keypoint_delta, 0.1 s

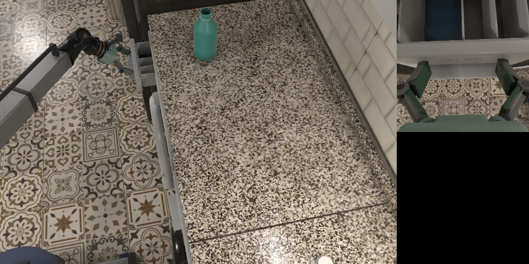R -276 1109 979, 69 71 14, 20 0 -98, 96. Base. Camera 1902, 0 86 51, 100 0 0

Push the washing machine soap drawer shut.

R539500507501500500501500500 B500500500
